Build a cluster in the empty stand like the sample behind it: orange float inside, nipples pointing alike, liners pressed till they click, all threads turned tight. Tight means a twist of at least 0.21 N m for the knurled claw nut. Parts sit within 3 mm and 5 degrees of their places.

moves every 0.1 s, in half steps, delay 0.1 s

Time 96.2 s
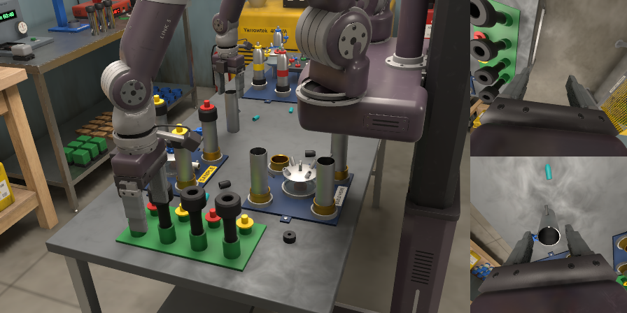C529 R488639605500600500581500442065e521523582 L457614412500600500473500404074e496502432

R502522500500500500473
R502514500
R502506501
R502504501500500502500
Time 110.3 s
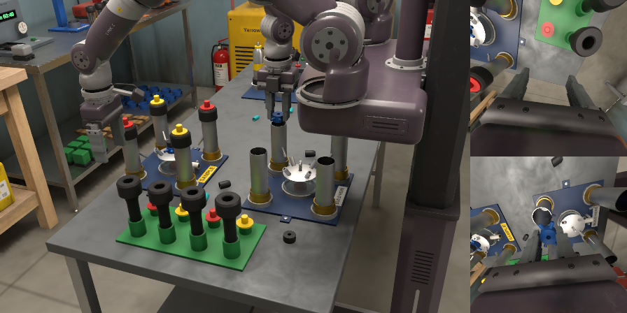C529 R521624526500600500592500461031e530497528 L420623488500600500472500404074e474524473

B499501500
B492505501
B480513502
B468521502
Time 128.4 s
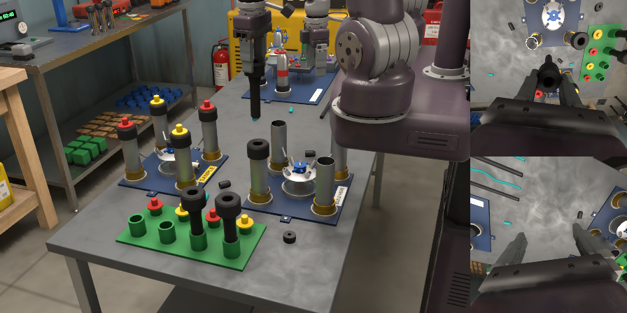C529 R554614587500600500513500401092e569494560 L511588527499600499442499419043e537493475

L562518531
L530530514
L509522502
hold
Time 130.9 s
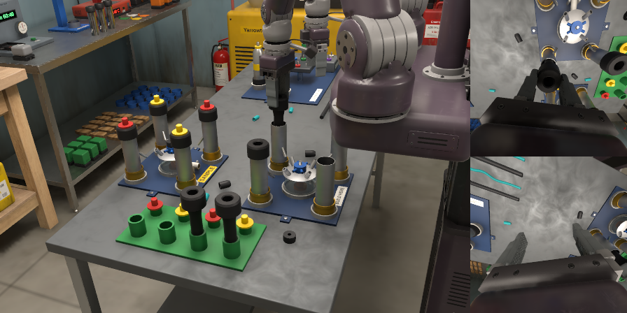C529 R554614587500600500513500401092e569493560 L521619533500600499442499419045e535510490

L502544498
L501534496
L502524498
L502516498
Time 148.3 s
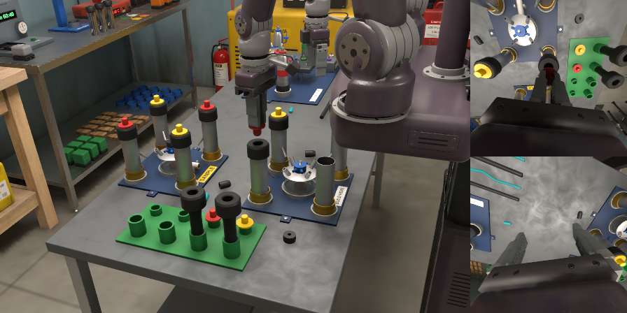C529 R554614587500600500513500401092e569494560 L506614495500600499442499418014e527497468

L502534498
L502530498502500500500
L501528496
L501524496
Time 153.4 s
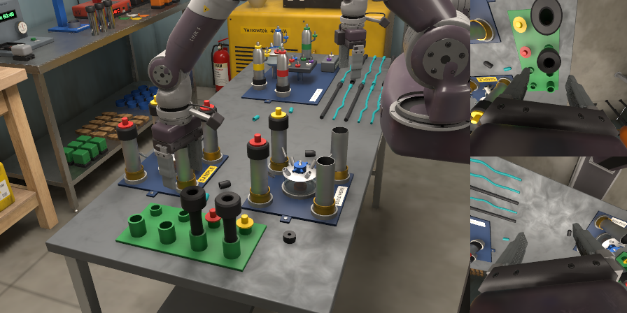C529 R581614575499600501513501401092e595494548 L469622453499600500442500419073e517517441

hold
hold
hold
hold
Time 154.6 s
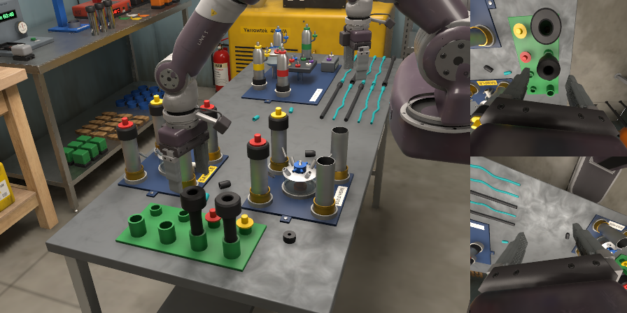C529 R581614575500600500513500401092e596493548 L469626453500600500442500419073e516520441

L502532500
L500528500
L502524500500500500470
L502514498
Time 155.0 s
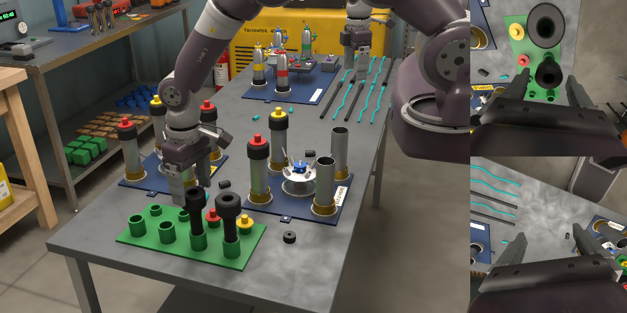C529 R581614575500600500513500401092e596493548 L469633453500600500442500419073e514524441

L502506498
hold
hold
L502502498500500502497
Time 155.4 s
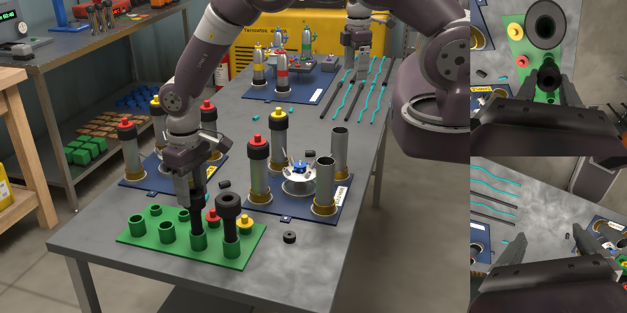C529 R581614575500600500513500401092e596493548 L469634453500600500442500419044e514525441

hold
L502502500500500500496
L502502500500500500490
hold
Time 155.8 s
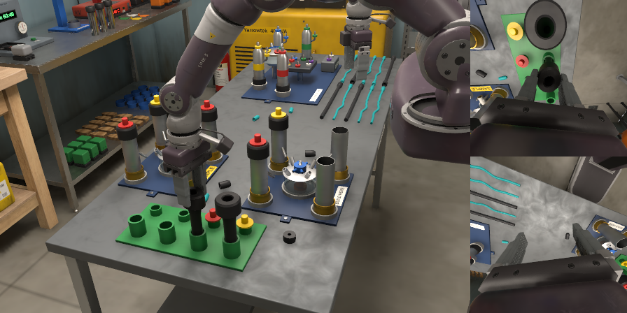C529 R581614575500600500513500401092e595494548 L469634453500600500442500419039e514525441

L502502498500500500505
hold
hold
hold
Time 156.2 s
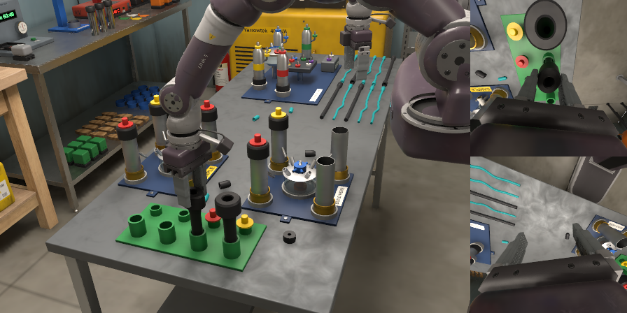C529 R581614575500600500513500401092e595494548 L469635453500600500442500419042e514525441

L503472497500500500517
L504448499500500500531
L502442500
L504450499
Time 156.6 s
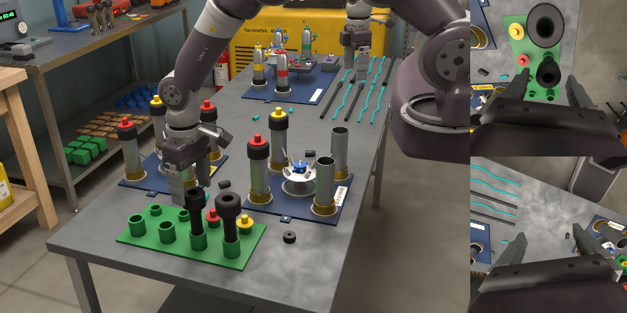C529 R581614575500600500513500401092e596493548 L470628453500600500442500419074e516519441

L502470498
hold
L500498498
hold
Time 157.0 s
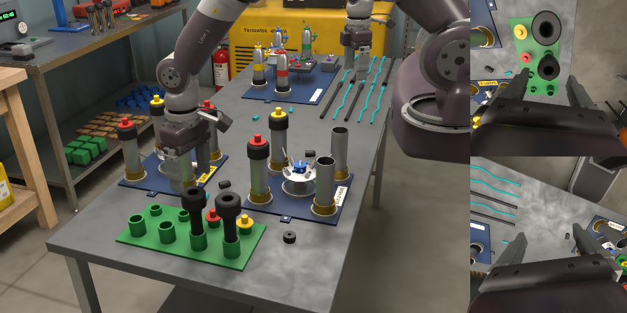C529 R581614575500600500513500401092e595493548 L470623453500600500442500419074e517517440

L502500500
L502514500
L502532498
L502540498
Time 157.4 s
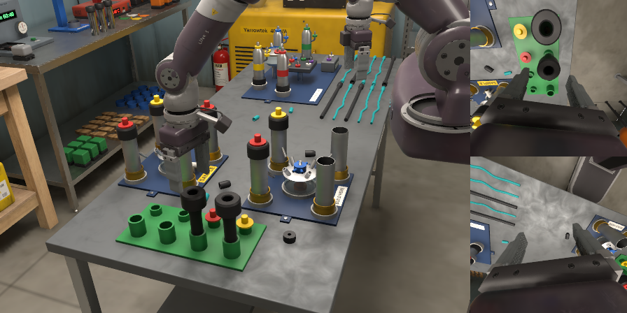C529 R581614575500600500513500401092e596493548 L470625453500600500442500419074e516519441

L500534498
L500528498
L502524498502500502468
L502516500
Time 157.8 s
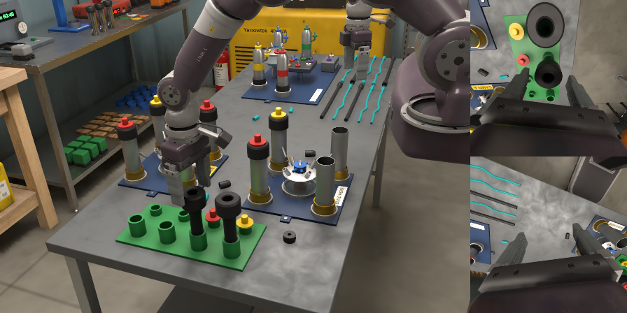C529 R581614575500600500513500401092e596493548 L469633453500600500442500419074e514524441

L502508500
L502502500500500500500
hold
hold
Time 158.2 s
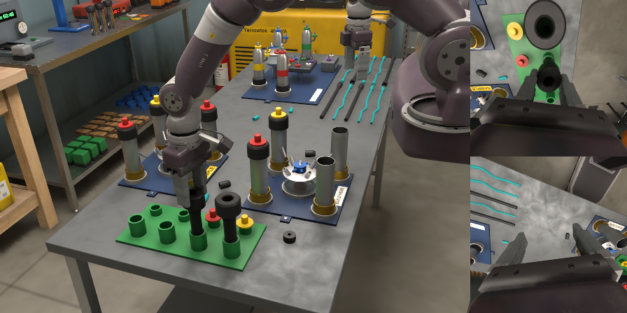C529 R581614575500600500513500401092e595494548 L469634453500600500442500419044e514525441

hold
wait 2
L502476498
L502448500
L504416501
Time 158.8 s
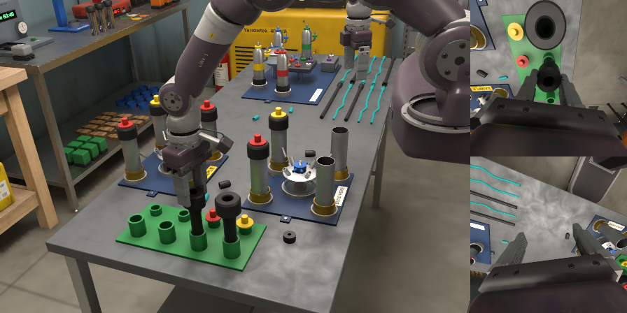C529 R581614575500600500513500401092e595494548 L469631453500600500442500419044e515521441

L512398508
L527398527
L543410546
L553422560
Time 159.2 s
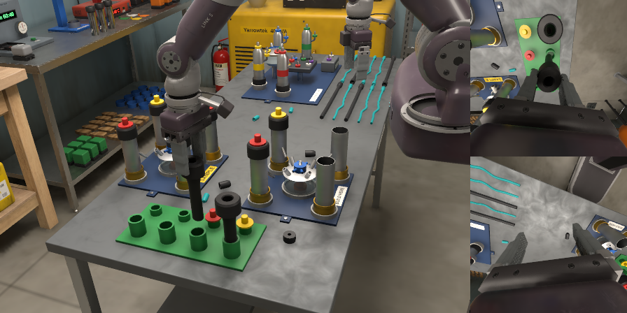C529 R581614575500600500513500401092e596493548 L473611457499600501442500419044e525506442

L558428565
L562432566
L562430566
L566430565
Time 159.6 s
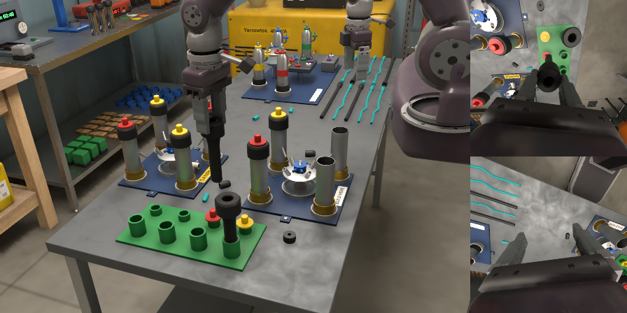C529 R581614575500600500513500401092e595493548 L485596471499600500442500419044e537496446

L570432562
L574446563
L581462568
L587480566
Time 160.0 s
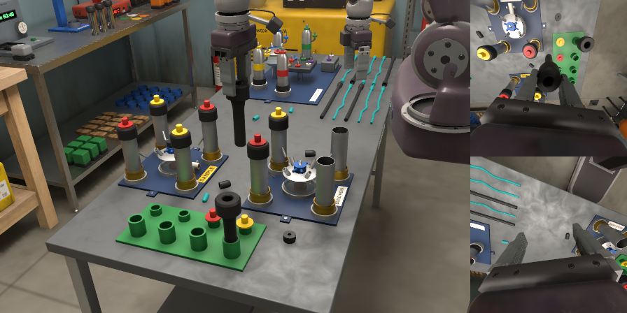C529 R581614575500600500513500401092e595494548 L500584484499600500442500419044e548490450

L591492566
L594500561
L598504560
L601508555
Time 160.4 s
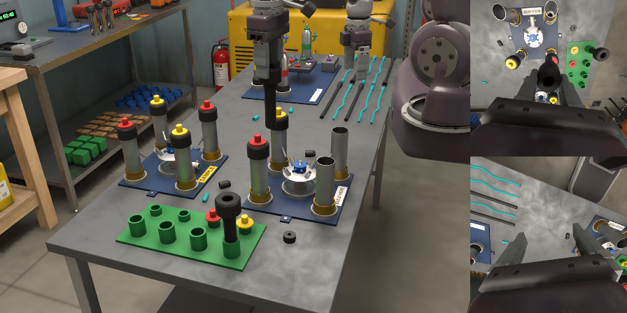C529 R581614575500600500513500401092e595494548 L519583498499600500442499419044e557488454

L602512551
L603514546
L604514544
L603514540
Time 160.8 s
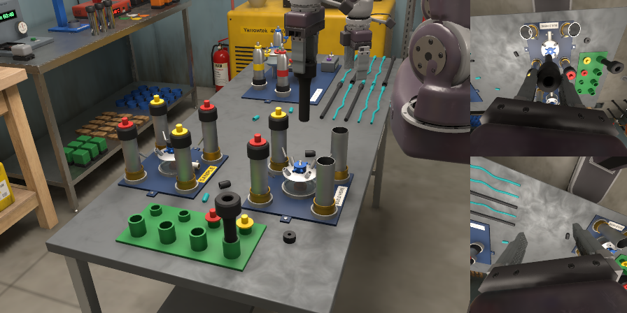C529 R581614576500600500513500401092e595494548 L540586510499600500442499419044e565489459

L601514537
L576520526
L544526515
L522518505
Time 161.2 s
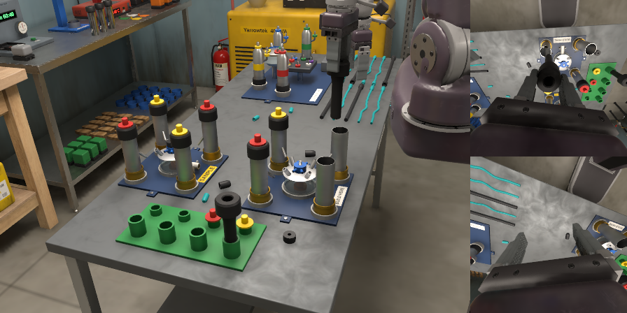C529 R581614575500600500513500401092e595493548 L558590517499600500442499419044e571491464

hold
hold
hold
L502500498
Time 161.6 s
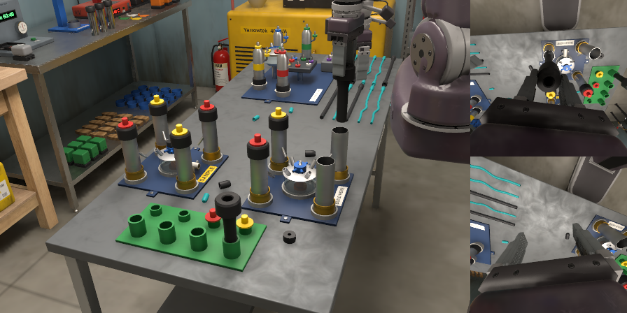C529 R581614575500600500513500401092e595493548 L559592517500600500442500419044e571491464

L500512498
L500524498
L500528498
L499526496
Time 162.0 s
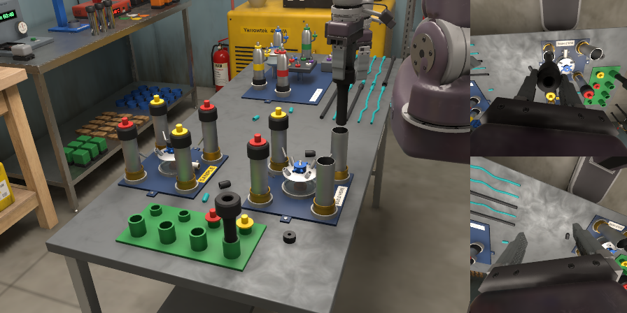C529 R581614575500600500513500401092e595494548 L559595517500600500442500419044e571493467

L499522496
L501518496
L502508498
hold
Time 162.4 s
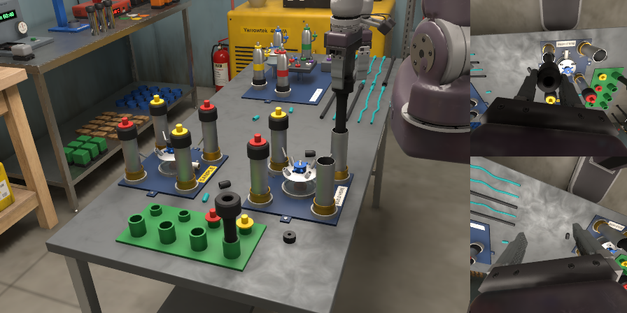C529 R581614575500600500513500401092e595493548 L559600517500600500442500419044e570495468

L502498498
hold
L502502498
L500516498
L500534498
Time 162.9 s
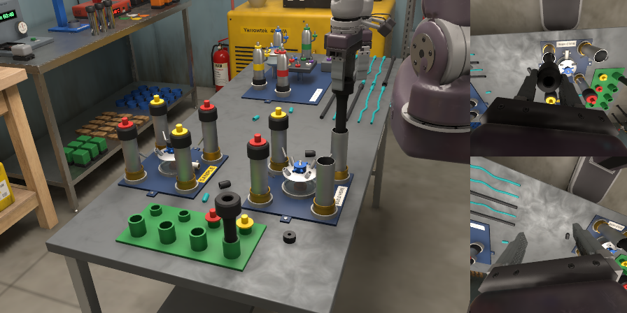C529 R581614575500600500513500401092e595493548 L559601517500600500442500419044e570496469

L502552498
L501564496
L501566496
L502566498500500500497
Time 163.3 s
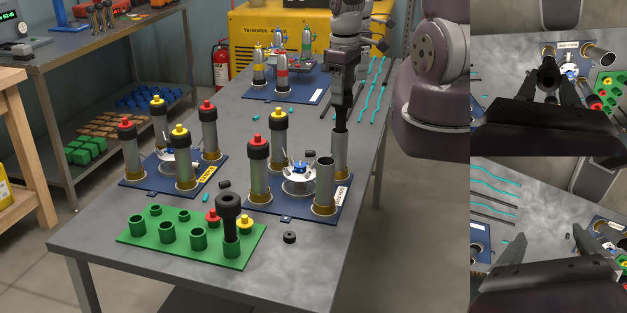C529 R581614575500600500513500401092e595493548 L559613517500600500442500419045e569503475

L502560498
L501552496
L501538496
L502528498
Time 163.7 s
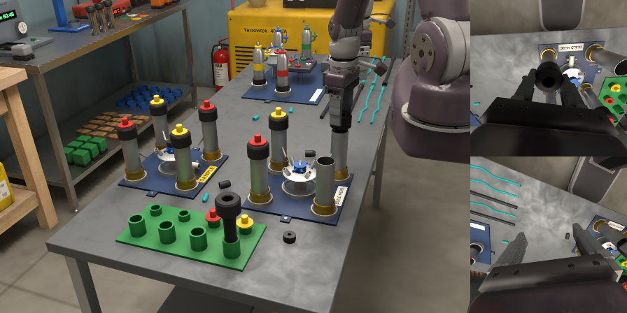C529 R581614575500600500513500401092e595493548 L559626517500600499442500419050e567511481

L502518498
L502514498
L501514496
L501518496
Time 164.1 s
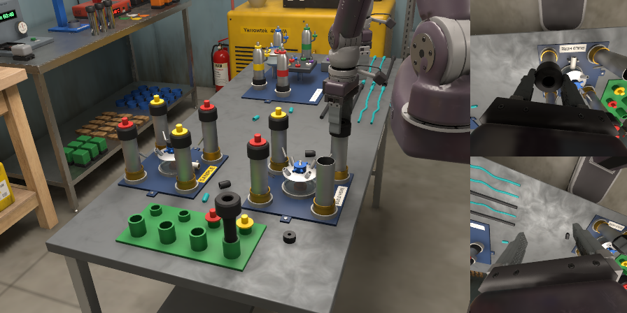C529 R581614575500600500513500401092e595493548 L559629518500600500442500419051e567513482

L501520496
L502522498
hold
hold
L501512496
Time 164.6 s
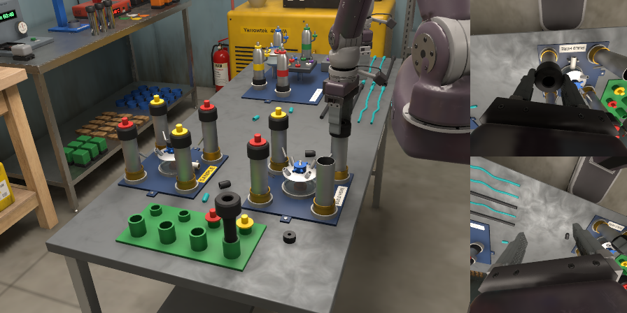C529 R581614575500600500513500401092e595494548 L559629517500600500442500419052e567513482

L501504496500500498510
L502500498500500498508
hold
L501496496
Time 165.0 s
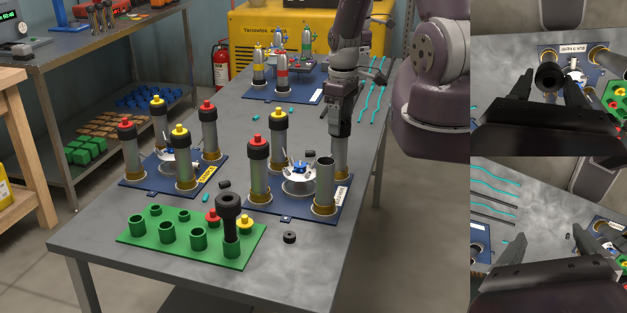C529 R581614576500600500513500401092e595494548 L559629518500600500442500419060e567513482

hold
hold
hold
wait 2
L500476498
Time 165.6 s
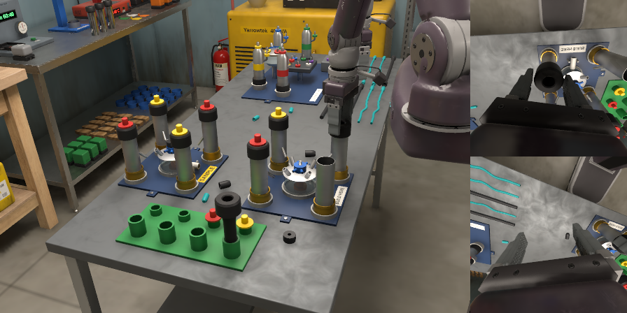C529 R581614575500600500513500401092e595493548 L559629517500600500442500419060e567513482

L496454493
L477444472
L456448451498500500503
L438468436
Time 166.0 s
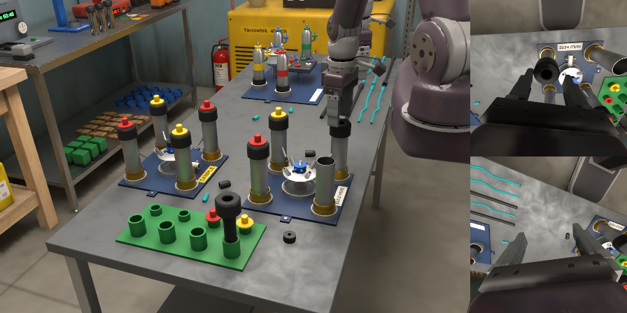C529 R581614576500600500513500401092e595493548 L555620514500600500442500419060e565504474

L430492428
L427502424
L427502422500498502503
L427502422
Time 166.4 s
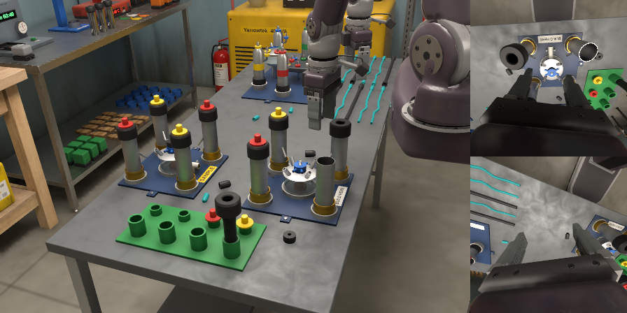C529 R581614575500600500513500401092e595494548 L541618499501600500442500419066e556501466

L428502420
L428502420
L426502420498500500503
L426502420
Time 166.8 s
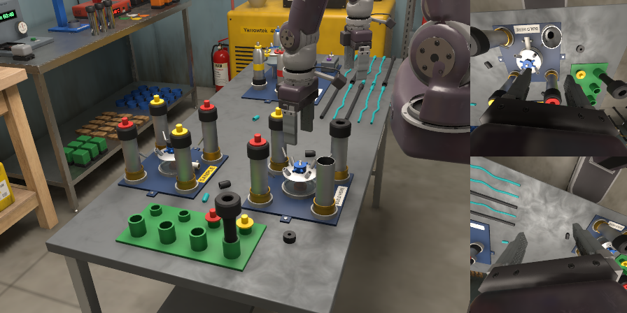C529 R581614575500600500513500401092e595494548 L525618483501600501443501418069e547500457

L426502420
L427502422
L425502421498500502504
L427502422
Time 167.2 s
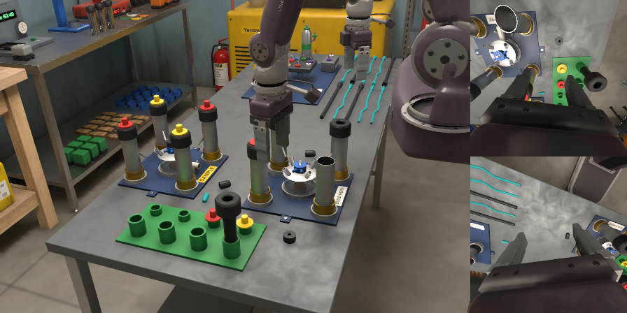C529 R581614575500600500513500401092e595494548 L509619467501600501443501418073e537501448

L428502420
L429502422
L432504425
L450512444
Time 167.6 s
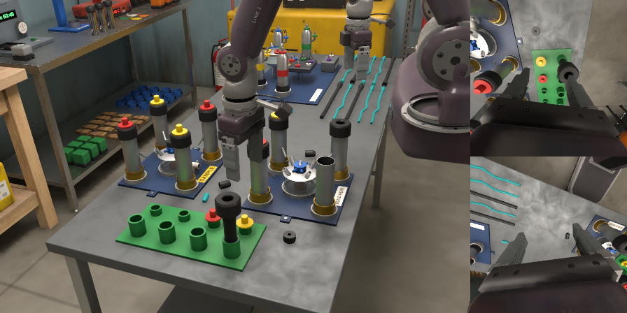C529 R581614575500600500513500401092e595494548 L494619451501600501443501418073e529504438

L472520467
L487516487
L497506495498500502500
hold
